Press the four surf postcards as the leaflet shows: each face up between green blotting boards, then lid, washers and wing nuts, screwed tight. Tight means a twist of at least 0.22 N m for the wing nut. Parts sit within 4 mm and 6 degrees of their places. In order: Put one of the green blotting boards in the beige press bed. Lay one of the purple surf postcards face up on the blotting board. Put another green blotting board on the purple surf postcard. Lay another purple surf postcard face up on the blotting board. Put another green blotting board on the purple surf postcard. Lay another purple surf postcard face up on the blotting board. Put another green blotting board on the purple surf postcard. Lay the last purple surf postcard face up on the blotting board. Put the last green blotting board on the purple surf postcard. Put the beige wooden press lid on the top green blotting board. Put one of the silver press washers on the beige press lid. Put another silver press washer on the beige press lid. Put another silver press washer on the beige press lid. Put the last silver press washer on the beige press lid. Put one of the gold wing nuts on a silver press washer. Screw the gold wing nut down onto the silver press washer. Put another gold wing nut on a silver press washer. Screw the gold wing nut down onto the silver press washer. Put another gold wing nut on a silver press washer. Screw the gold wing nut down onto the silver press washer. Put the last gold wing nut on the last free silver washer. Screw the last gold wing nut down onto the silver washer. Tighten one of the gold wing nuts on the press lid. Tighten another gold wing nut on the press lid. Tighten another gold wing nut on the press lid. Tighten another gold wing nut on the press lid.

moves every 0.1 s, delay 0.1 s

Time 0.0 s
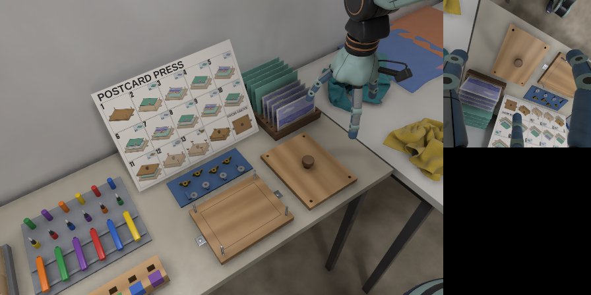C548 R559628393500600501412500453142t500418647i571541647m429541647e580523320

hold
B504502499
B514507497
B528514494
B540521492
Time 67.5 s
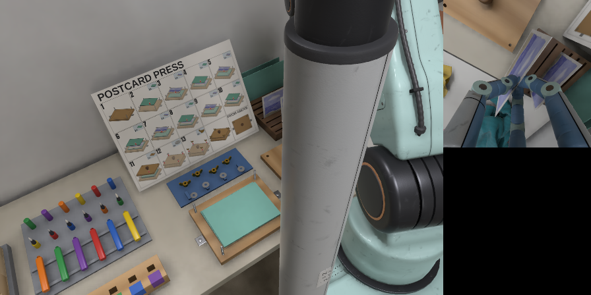C548 R545651439507599488449514585000t500493647i505505647m494505646e546530383

R473501458490500493500
R466504459490500493500
R463504458489500494500
R463504458489500494500
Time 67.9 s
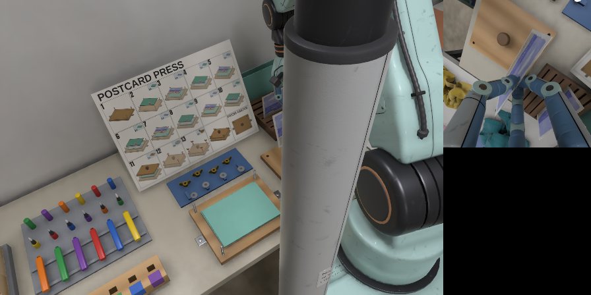C548 R535651420517595474451531582000t500493647i505505647m494505646e539528379

R463505458490500494500
R462505458490500495500
R463505458489501495500
R463505458489501495500
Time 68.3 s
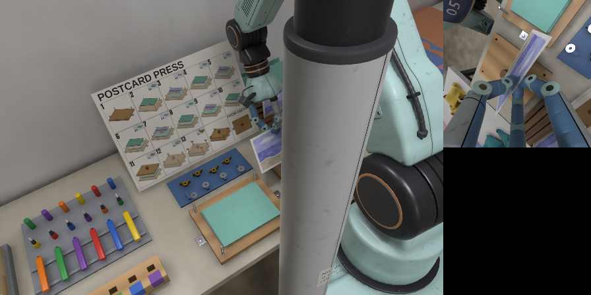C548 R519653402525588461454547576000t500493647i505505647m494505646e527530377

R463506459490500495500
R463510461490500495500
R464515465490500495500
R467521472492501496500
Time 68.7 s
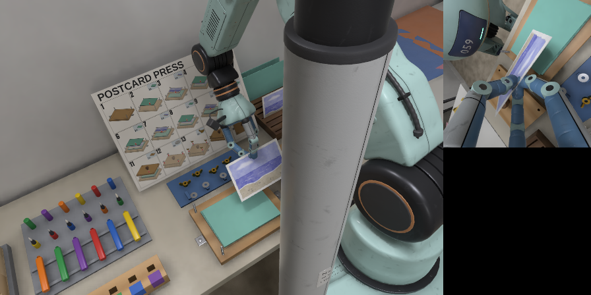C548 R503655383532579448459561568000t500493647i505505647m494505646e514535375

R472525479494501497500
R479522486495501498500
R487516492
R495508497499500500500
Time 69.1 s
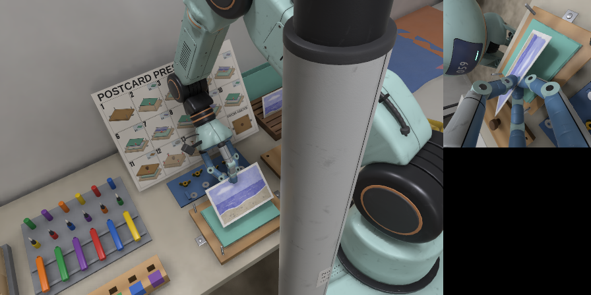C548 R491664374537572441463570562000t500493647i505505647m494505646e502547377

R499502499
hold
R500500500
R500501499
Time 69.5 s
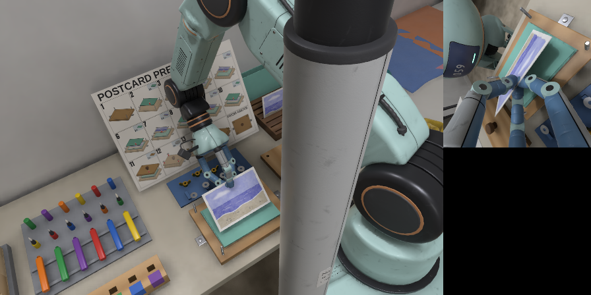C548 R490666373537571440463570561000t500493647i505505647m494505646e501549377

R503503496
R505505493499501501500
R506508491
R505510492
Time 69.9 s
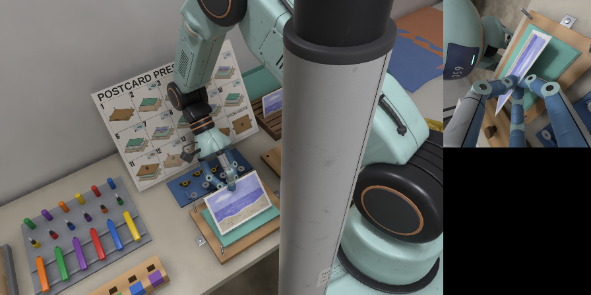C548 R492668370535571439463571561000t500493647i505505647m494505646e501549377

R500514499
R496517506
R495520509
R495520508
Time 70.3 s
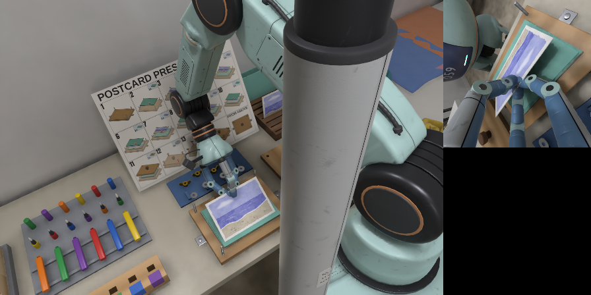C548 R491674371536571439463571560000t500493647i505505647m494505646e499553379

R497517506
R498512504
R499506502t500509496i491492493m509493494
Rt500506498i494493496m506494496
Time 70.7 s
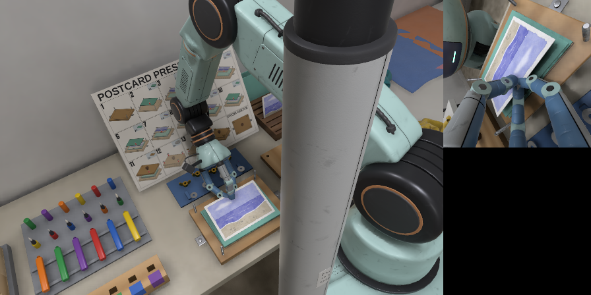C548 R490681373536570439464571560000t500493646i505506647m494506647e497560381

R500501500t500506497i494493495
hold
hold
Rt500503498i497495496m503496496
R500499501501500500500t500496500i504499499m497499499
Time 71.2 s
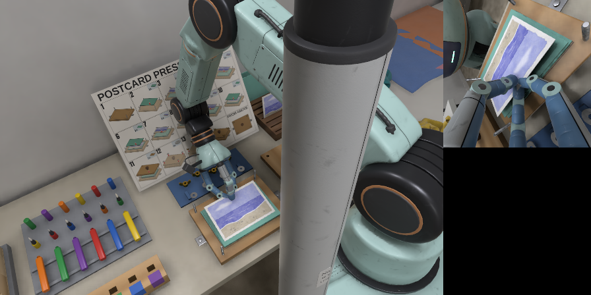C548 R490681373536570439464571560001t500492646i506507647m493507647e497561382

Rt500492500i508501499m493501499
R499499501t500492500i508502500m492502500
Rt500493500i507502500
R499499501t500497501i503501501
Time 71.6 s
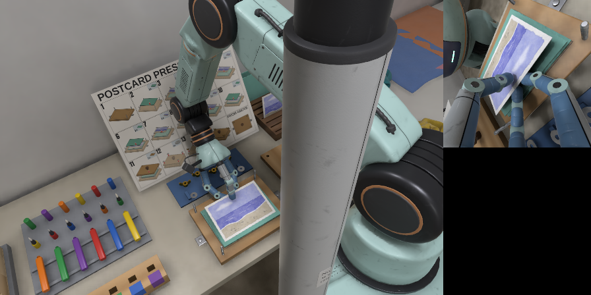C548 R490681374536571439464570561015t500484646i513508646m487508646e497560381

Rm499500500
R499499503501500500500t500501500
R494499511505500503500
R489496518509500506500
